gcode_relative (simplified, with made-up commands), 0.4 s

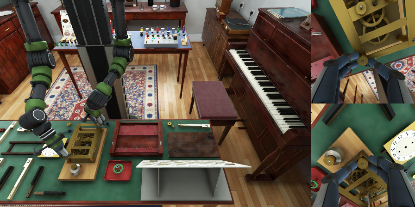R 579 -56 905, -1 -1 -100, -59 -81 1, 25, tips 0 -21 145, 12 21 147, -12 20 147. L 392 69 906, 0 1 -100, -47 -88 -1, 21, tips 0 20 145, 12 -18 146, -12 -18 147. Base. Camera 981 401 1655, -71 0 -71, 1 100 -1

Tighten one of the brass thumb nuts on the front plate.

T1 G91 G1 X-1.1 Y0.1 Z-0.6 A-0.2 B-0.1 C46.8 S25.0
T2 G91 G1 X1.5 Y0.8 Z0.5 A0.0 B0.0 C45.8 S23.7
T2 M100 (thumb) 0.0 0.9 0.1
T2 M100 (index) 0.0 -1.6 0.0
T2 M100 (middle) 0.0 -1.7 0.2
